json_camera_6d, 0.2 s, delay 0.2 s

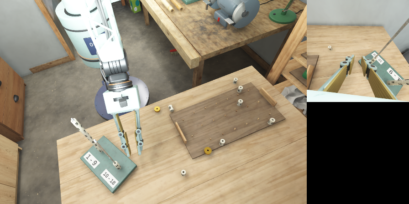R -77 182 742, 17 96 21, -99 17 2, 29. Camera 805, -12 -57 -81
{"arm": {"position": [-0.077, 0.182, 0.742], "rotation": [0.020, 0.209, -0.978, -0.985, 0.170, 0.016], "gripper": 0.029}}

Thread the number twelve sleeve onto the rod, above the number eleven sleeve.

{"arm": {"position": [0.013, 0.201, 0.708], "rotation": [0.184, 0.163, -0.969, -0.926, 0.359, -0.116], "gripper": 0.029}}
